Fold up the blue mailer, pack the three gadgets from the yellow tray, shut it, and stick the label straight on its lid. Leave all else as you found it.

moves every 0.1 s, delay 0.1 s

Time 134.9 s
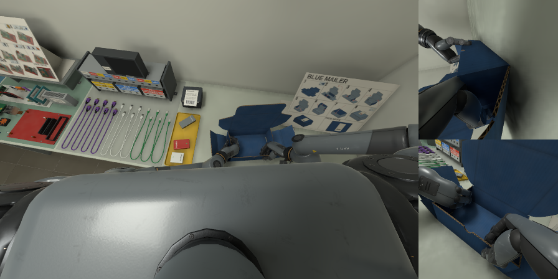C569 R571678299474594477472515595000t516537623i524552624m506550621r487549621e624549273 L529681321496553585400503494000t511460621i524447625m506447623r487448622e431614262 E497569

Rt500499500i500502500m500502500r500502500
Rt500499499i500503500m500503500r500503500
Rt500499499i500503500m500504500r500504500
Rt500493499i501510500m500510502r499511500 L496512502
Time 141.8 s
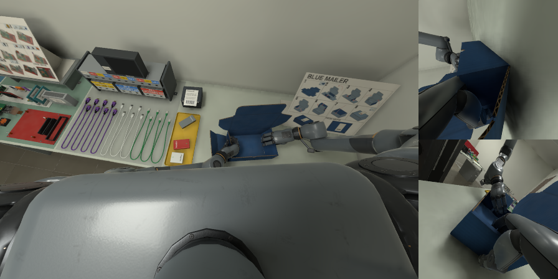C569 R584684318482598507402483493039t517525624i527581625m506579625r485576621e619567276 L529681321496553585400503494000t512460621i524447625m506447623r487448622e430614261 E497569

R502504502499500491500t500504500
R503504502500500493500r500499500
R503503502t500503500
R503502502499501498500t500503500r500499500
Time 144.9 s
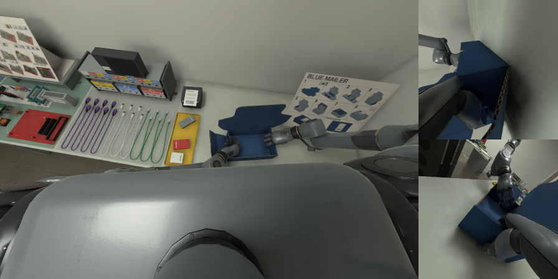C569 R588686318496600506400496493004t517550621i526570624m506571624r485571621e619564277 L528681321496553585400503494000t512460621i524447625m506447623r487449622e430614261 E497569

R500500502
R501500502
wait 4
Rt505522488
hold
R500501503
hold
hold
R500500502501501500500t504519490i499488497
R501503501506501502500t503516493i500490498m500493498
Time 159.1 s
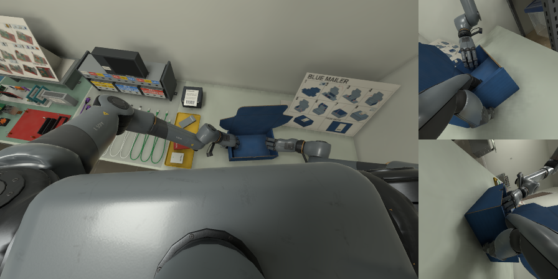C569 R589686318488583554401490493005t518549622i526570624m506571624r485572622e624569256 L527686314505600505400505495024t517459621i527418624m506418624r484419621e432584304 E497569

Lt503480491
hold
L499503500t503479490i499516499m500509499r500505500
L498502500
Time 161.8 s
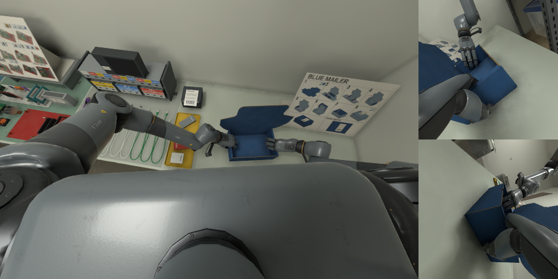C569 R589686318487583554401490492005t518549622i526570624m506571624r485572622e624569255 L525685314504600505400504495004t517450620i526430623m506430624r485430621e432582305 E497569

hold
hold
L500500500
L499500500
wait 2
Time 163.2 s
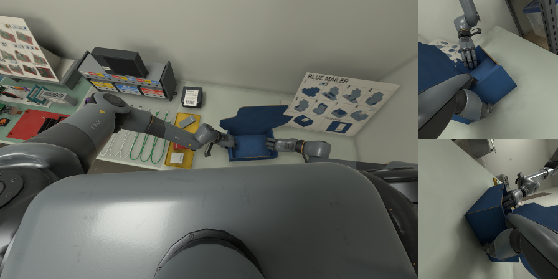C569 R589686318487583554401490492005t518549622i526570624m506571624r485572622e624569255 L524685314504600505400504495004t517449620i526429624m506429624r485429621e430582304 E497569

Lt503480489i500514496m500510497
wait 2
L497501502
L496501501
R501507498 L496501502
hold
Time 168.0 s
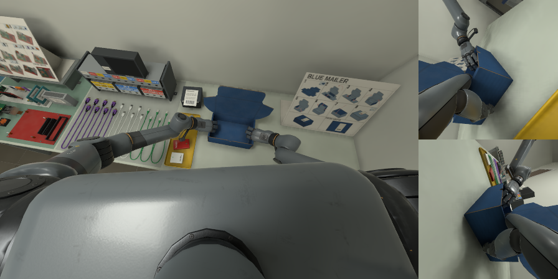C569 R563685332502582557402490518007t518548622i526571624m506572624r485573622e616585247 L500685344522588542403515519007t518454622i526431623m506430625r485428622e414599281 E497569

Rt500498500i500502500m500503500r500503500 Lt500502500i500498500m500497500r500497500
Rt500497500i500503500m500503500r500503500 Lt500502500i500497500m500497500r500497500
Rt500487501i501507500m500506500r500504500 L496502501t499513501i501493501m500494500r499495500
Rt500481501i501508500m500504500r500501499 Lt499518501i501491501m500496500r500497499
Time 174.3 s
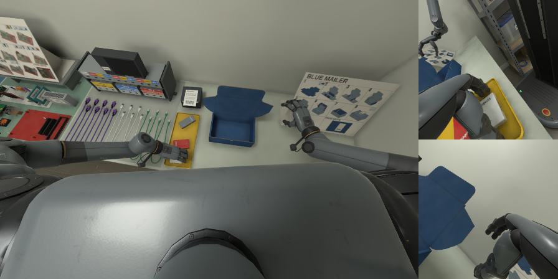C569 R592645344484573566481432570068t517505623i527589625m506589625r484589621e627556247 L455684298501600503400500510089t516507623i528403625m506402625r483402621e382572270 E497569

L497505501t501493501i500502500m500502500r500503500
L498502500t501494501i500501500m500501500r500504500
L500499500t501488502i500504501m500502500
L501498500t501481502i499508501m500504500
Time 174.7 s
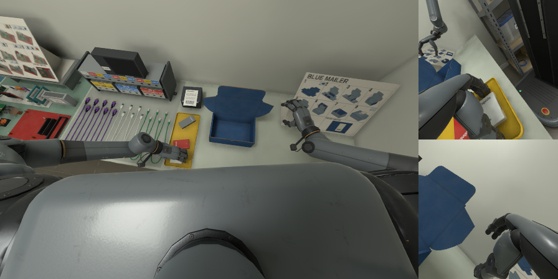C569 R592645344484573566481432570068t517505623i527589625m506589625r484589621e627556247 L455684297500600503400500509085t516505623i528404625m506403625r483405621e382571270 E497569

Lt501477502i499511501m500506500
L501503500t500484500
L501506499t500510499i500496499m500499500
L500505499t500513498m500498500
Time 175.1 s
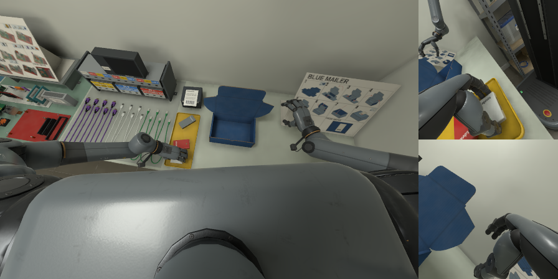C569 R592645343484573566481432571068t517505623i527589625m506589625r484589621e627555246 L456684297502600502400502510065t517490625i528410626m506408625r483406621e382572269 E497569

Lt500514498i500496499
Lt500511498
Li500500499
Lt500498500i500503500m500503500r500503500
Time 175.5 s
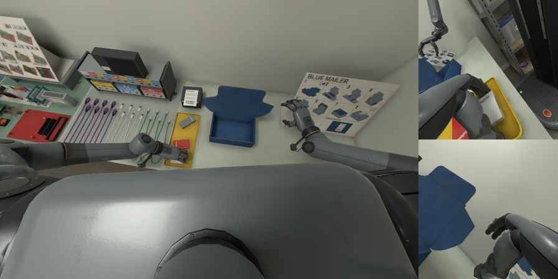C569 R592645343484573566481432571068t517505623i527589625m506589625r484589621e627555246 L456685297502600502400502510082t517504623i528406625m506406625r483406621e383573268 E497569

Lt500493501i499506500m500505500r500505500
Lt500492501i499507501r500505500
Lt500493501i499506500m500505500r500505500
Lt500494500i500505500m500505500r500505500
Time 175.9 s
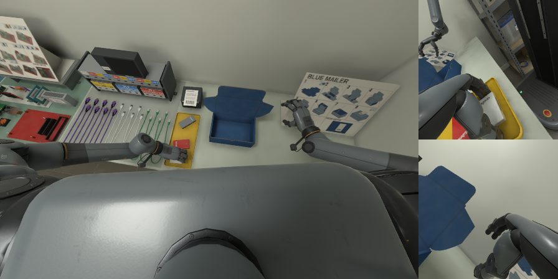C569 R592645344484573566481432571068t517505623i527589625m506589625r484589621e627555247 L455685297502600503400502510072t516500623i527412625m506411625r484411621e383573268 E497569

Li500504500m500505500r500505500
Lt500495500i500505500m500505500r500505500
Lt501500500i500505500m500505500r500501500
Lt500494501i500501500m500501500
Lt501486501i500504500m500501500r500501500
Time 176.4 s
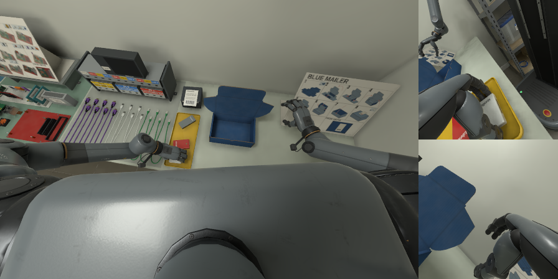C569 R592645343484573566481432571068t517505623i527589625m506589625r484589621e627555247 L456685297502600503400502510065t517499623i527417625m506417625r484415621e383573268 E497569

Lt501478500i500507500m500503499r500502500
Lt501478499i499509499m500504499r500503500
Li499510499m500505499
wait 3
L501482500
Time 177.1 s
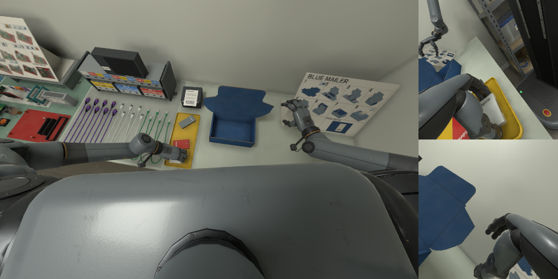C569 R592645343484573566481432571068t517505623i527589625m506589625r484589621e627556247 L455685297502600503400502510063t517496624i527417625m506416625r484415621e383573269 E497569

L503463503
L510459514
L520466524499501500500
L528477533
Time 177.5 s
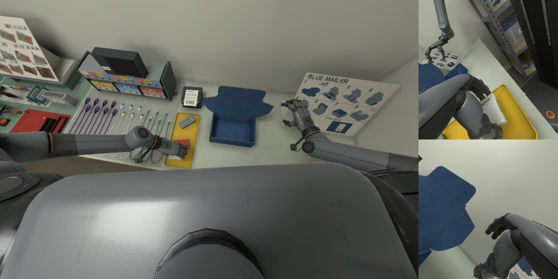C569 R592645344484573566481432570068t517505623i527589625m506589625r484589621e628556247 L459671301502600503400502510063t517496624i527417625m506416625r484415621e380564271 E497569

L532485539
L534490542500501500500
L534490541
L533490541
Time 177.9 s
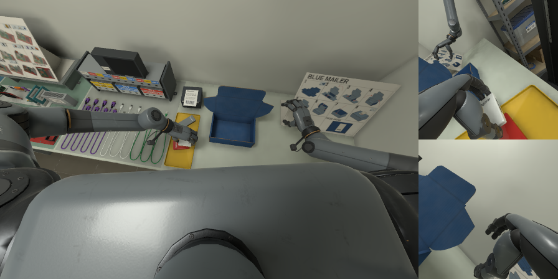C569 R592645343484573566481432571068t517505623i527589625m506589625r484589621e627555246 L472665317502600502401502512063t517496624i527417625m506416625r484415621e388563285 E497569

L534490540
L537491536
L541492532501501500500
L546494520
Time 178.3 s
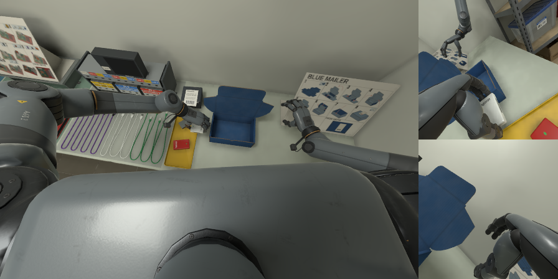C569 R592645343484573566481432571068t517505623i527589625m506589625r484589621e628555246 L488661334502600502401502512063t517496624i527417625m506416625r484415621e401565298 E497569

L551496508
L553498499
L553499496
L553500495500501499500
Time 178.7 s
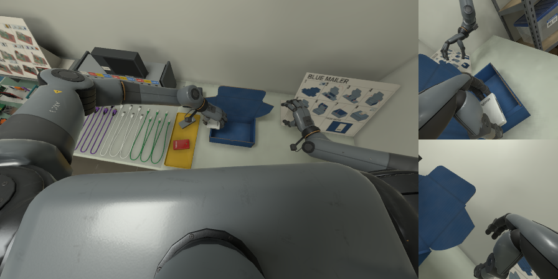C569 R592645343484573566481432571068t517505623i527589625m506589625r484589621e627555246 L510660337502600502401502513063t517496624i527417625m506416625r484415621e417566308 E497569

L554500496
L553500496
L550504495
L539519496501500500500
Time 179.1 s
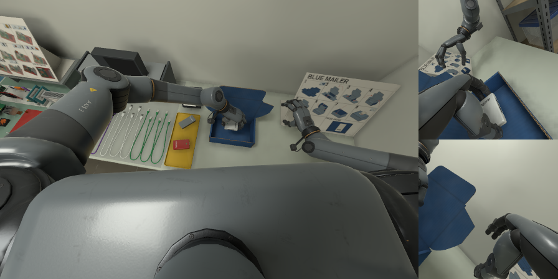C569 R592645343484573566481432571068t517505623i527589625m506589625r484589621e627555246 L533660335503600501401502514063t517496624i527417625m506416625r484415621e436569312 E497569

L525536497
L511547498
L502549499
L498540500
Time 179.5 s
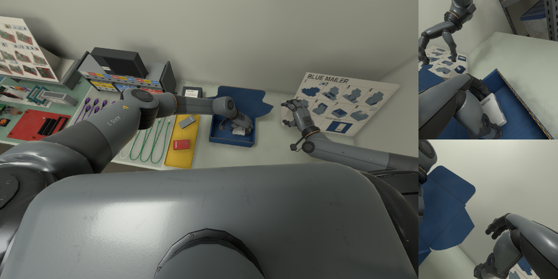C569 R592645343484573566481432571068t517505623i527589625m506589625r484589621e627555246 L543676334502600502401502514063t517496624i527417625m506416625r484415621e451580306 E497569

L498528499
L499515500
L499505500
Lt501478499i499511499m500506499
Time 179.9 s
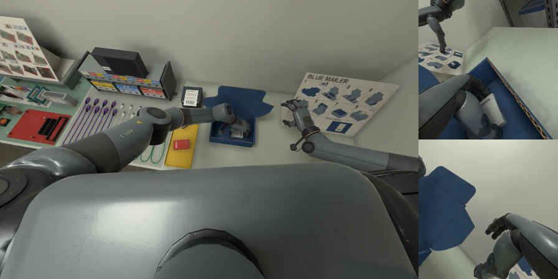C569 R592645344484573566481432570068t517505623i527589625m506589625r484589621e627556247 L543685335502600502401502514063t516496623i527417625m506416625r484415621e459590299 E497569

hold
L500501501500500500500
hold
hold
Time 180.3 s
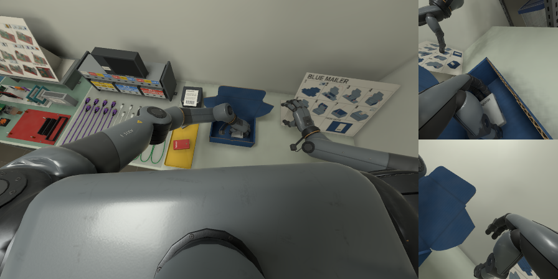C569 R592645344484573566481432571068t517505623i527589625m506589625r484589621e628556247 L543685335501600503401501514063t516496623i527417625m506416624r484415621e459589299 E497569

hold
L500500500
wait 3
Lt502479499i499510499
Lt501490500i500505500m500503500r500501500
Lt500501500i500499500m500499500r500499500
hold
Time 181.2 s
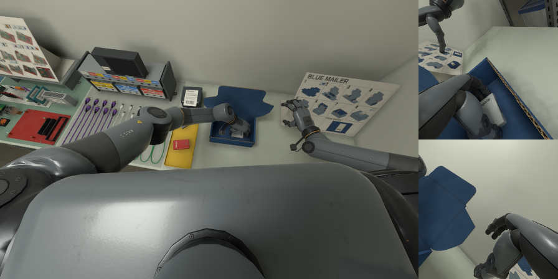C569 R592645343484573566481432571068t517505623i527589625m506589625r484589621e627555247 L543685335502600503401501514064t516497623i527417625m506416625r484415621e459589299 E497569

Lt500501500i500498500m500498500r500498500
Lt500502500i500498500m500498500r500497500
Lt500503500i500497500m500496500r500496500
Lt500508500i501489500m500490500r499490500
Lt500510500i501488501m500486500r499489500
Lt501506500m500487500r499490500
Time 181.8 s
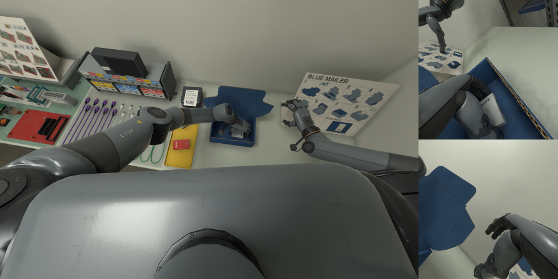C569 R592645343484573566481432571068t517505623i527589625m506589625r484589621e627555246 L543685335502600502401502514079t516504623i528408625m506408625r483407621e459589298 E497569

Li501494500m500491500
Lm500498500r500497500
hold
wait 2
L499489500
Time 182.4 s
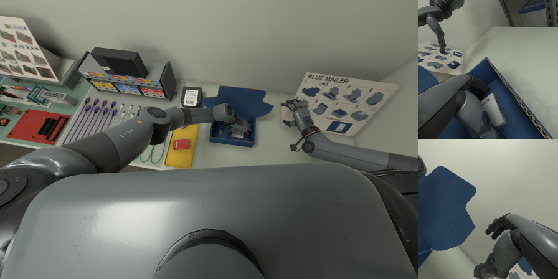C569 R592645343484573566481432571068t517505623i527589625m506589625r484589621e627555246 L543685334502600502401502514092t517508623i528400625m506399625r483399621e459589298 E497569

L498473500500500499500
L497460500
L497453500
L487457501500496499500
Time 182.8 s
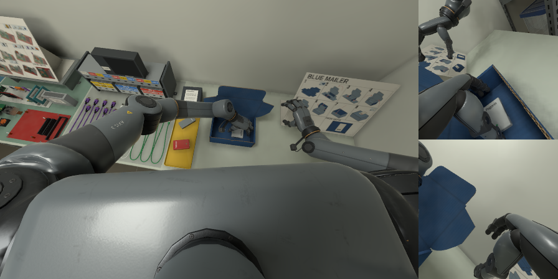C569 R592645343484573566481432571068t517505623i527589625m506589625r484589621e627556246 L542675334503600503401502514092t517508623i528400625m506399625r483399621e452582305 E497569

L472468501500489497500
L458481501500484495500
L450491501500481494500
L447497502501480494500
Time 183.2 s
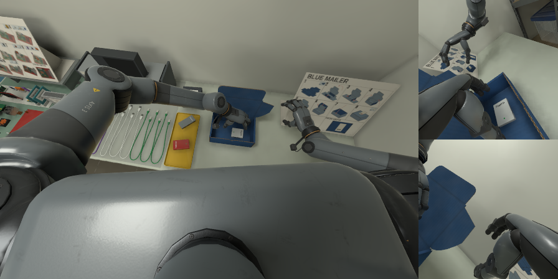C569 R592645343484573566481432570068t517505623i527589625m506589625r484589621e627556246 L532661335506600504400506499092t517508623i528400625m506399625r483399621e434568312 E497569

L446499502501480494500
L447499501501480494500
L448500501501480494500
L449500500501478495500
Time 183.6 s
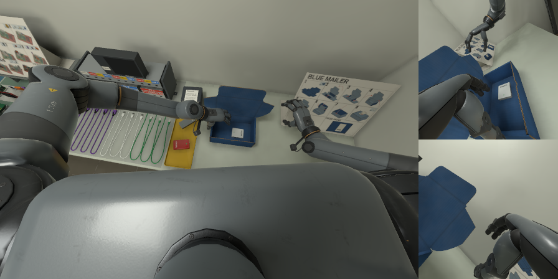C569 R592645343484573566481432571068t517505623i527589625m506589625r484589621e628556246 L509659336514599509406516470092t517508623i528400625m506399625r483399621e412564306 E497569

L451501497500477497500e469488481
L459502493498476498500e481483490
L468503490497475500500e490485496
L474504487496474502500e495489499
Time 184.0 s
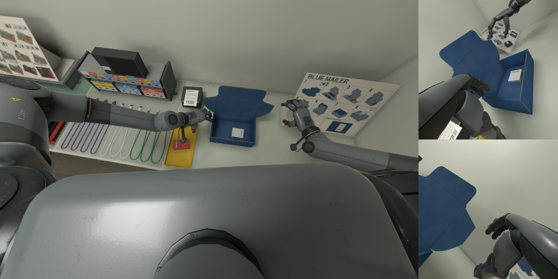C569 R592645344484573566481432570068t517505623i527589625m506589625r484589621e628556247 L489659335516598514423521440092t517508623i528400625m506399625r483399621e398560297 E497569

L476505485495475503500
L476505485495475503500
L476505485496475503500
L476505484496475503500e496506494
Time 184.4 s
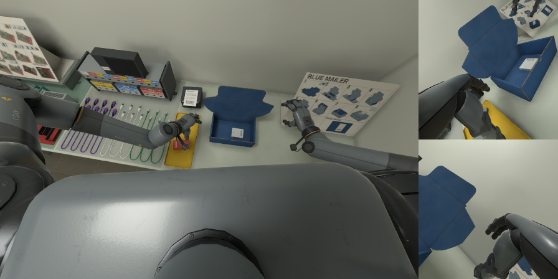C569 R592645343484573566481432571068t517505623i527589625m506589625r484589621e627555246 L477661329508599512451514414092t517508623i528400625m506399625r483399621e394558295 E497569

L476505484495475503500e497505495
L477504485495475503500e497507494
L478505486495475503500e497510493
L482514489496480503500e501515495
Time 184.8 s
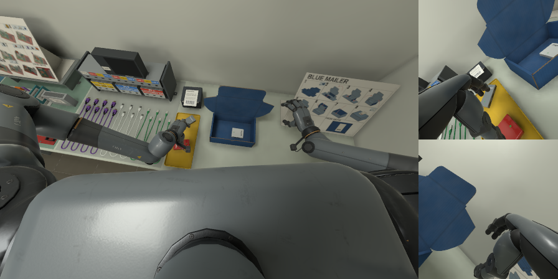C569 R592645343484573566481432571068t517505623i527589625m506589625r484589621e627556246 L467663322501600506486506401092t517508623i528400625m506399625r483399621e392560292 E497569

L488529493498487502500e507522498
L494528497499494501500e508519500
L499514499
L501502500500500500500
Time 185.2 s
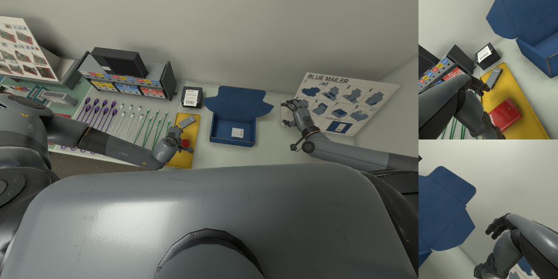C569 R592645343484573566481432571068t517505623i527589625m506589625r484589621e628555247 L461672318497600502508502400092t517508623i528400625m506399625r483399621e394567291 E497569

hold
hold
L500500500
L500504500t500495500i500502500m500503500r500503500
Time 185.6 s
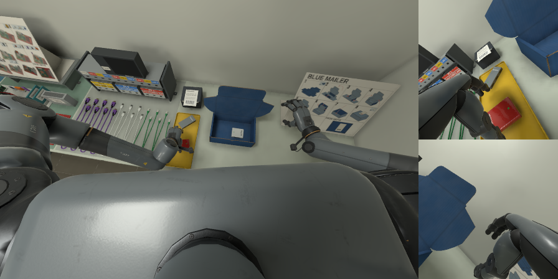C569 R592645344484573566481432571068t517505623i527589625m506589625r484589621e627555247 L461672318497600502508502400092t517508623i528400625m506399625r483399621e394568291 E497569

L499518501500499500500t500494500i500504500m500505500r500505500
L499530501t500494500e510518500
L499530500t500496500i500503500m500505500r500505500e511518500
L500522500i500503500m500504500e509513500
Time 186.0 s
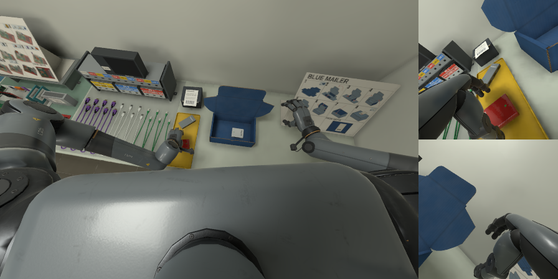C569 R592645343484573566481432571068t517505623i527589625m506589625r484589621e627555246 L461679319497600502509502400082t517502624i528403625m506403625r483403621e397572290 E497569

L500512500t500496501i500501500m500501500
Lt500490501i500504501m500502500
Lt500499500i500499500m500500499
L499501500t500494500i500501500m500502500
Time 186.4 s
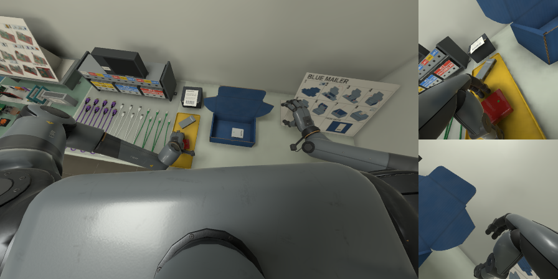C569 R592645343484573566481432571068t517505623i527589625m506589625r484589621e627556247 L461685319497600502509502400077t517500624i528406625m506406625r483406621e399576291 E497569

Lt500491500i500503500m500502500r500504500
Lt500484500i500508500m500505500r500505500
Lt501481500i499509500m500506500r500505500
Lt501482499i499509500m500506500r500504500
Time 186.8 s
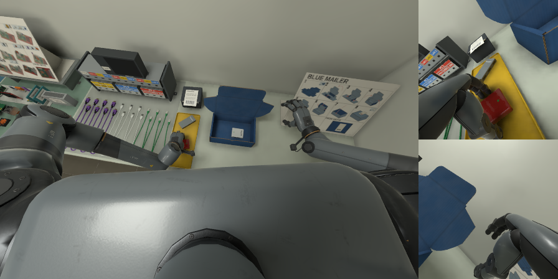C569 R592645344484573566481432570068t517505623i527589625m506589625r484589621e627556247 L461685318498600501509502400069t516495624i528410626m506409624r483409621e399576291 E497569

Lt501483498i499509499m500507499r501506500
Lt501485498i499509499m500508500r501508500
Lt501485498i499511499m500508500r501508500
Lt502484498i499511499m500508500r500502500
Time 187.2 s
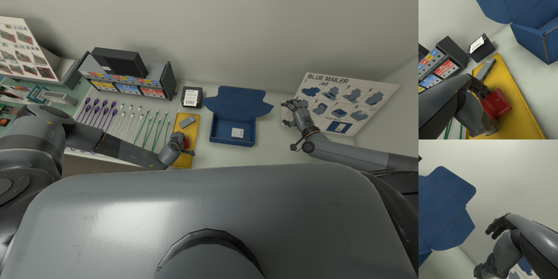C569 R592645344484573566481432570068t517505623i527589625m506589625r484589621e627556247 L461685319498600501509502400052t516484624i527416625m506415624r484415621e399576291 E497569

Lt502483497i499511499r500502500
hold
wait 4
L499483500
L501464502
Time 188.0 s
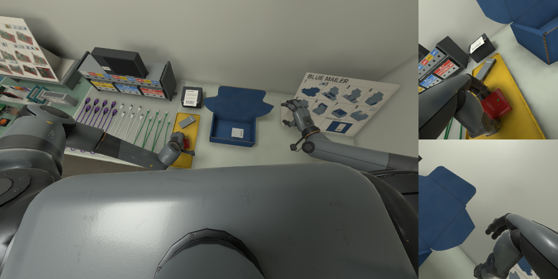C569 R592645344484573566481432571068t517505623i527589625m506589625r484589621e627556247 L461685318497600501509502400051t517485623i527418625m506417625r484417621e399576291 E497569

L512458510501501500500e493476508
L523463515500503500500e505481515
L534473522500504500500e515489520
L540482527500505500500e524497522
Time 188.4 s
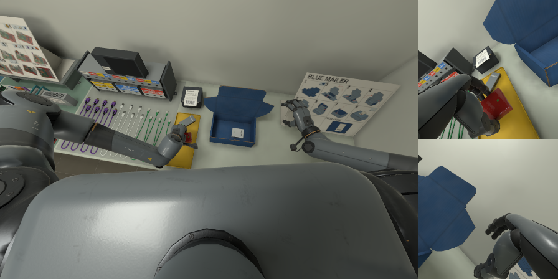C569 R592645344484573566481432570068t517505623i527589625m506589625r484589621e628556247 L468668323498600502506502400051t517485623i527418625m506417625r484417621e397568294 E497569

L542486529500505500500e527499522
L542487529500505500500e529500520
L544488525500505500500e531501519
L547490520500505500500e533503517
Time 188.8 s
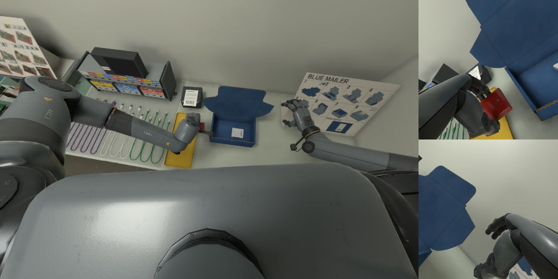C569 R592645343484573566481432571068t517505623i527589625m506589625r484589621e627555246 L486662335497600502498502400051t517485623i527418625m506417625r484417621e408567302 E497569

L549493512500505500500e536505515
L551496505501505500500e538509511
L552499500501505499500e540511508
L549505498500505499500e540512505
